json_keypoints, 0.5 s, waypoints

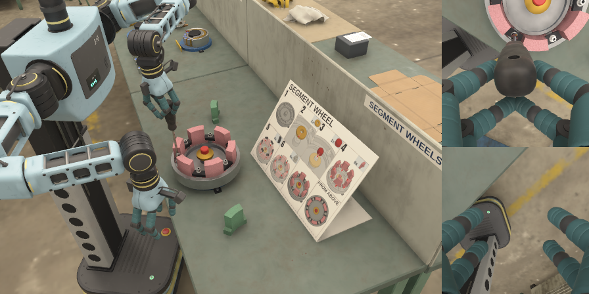R 388 -395 204, 1 0 -100, -25 -97 0, 58, tips 19 -37 131, 19 37 131, -19 36 131, -19 -36 131. L 329 -70 288, 4 5 -100, 88 -47 1, 25, tips 19 20 131, 19 -21 131, -19 -5 126, -19 5 126. Base. Camera 673 -928 919, -16 74 -65, 99 15 -7
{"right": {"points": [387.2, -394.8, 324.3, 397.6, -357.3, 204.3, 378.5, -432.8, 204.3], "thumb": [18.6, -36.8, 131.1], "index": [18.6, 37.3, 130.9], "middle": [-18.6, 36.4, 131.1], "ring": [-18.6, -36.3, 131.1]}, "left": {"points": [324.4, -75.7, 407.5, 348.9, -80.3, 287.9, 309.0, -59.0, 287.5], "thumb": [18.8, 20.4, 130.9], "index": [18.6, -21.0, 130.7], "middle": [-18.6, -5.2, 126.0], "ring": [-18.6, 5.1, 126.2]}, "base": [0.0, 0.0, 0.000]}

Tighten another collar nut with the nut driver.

{"right": {"points": [386.6, -395.0, 323.8, 397.0, -357.7, 203.8, 378.0, -432.9, 203.8], "thumb": [18.6, -36.6, 131.1], "index": [18.6, 36.9, 130.8], "middle": [-18.6, 36.3, 131.2], "ring": [-18.6, -37.5, 130.7]}, "left": {"points": [311.1, -58.7, 408.0, 322.8, -72.3, 288.4, 313.9, -43.0, 288.1], "thumb": [18.6, -4.2, 120.1], "index": [20.6, 17.1, 108.7], "middle": [-18.6, 12.9, 114.9], "ring": [-18.6, -13.0, 114.2]}, "base": [-0.1, -0.3, 0.001]}
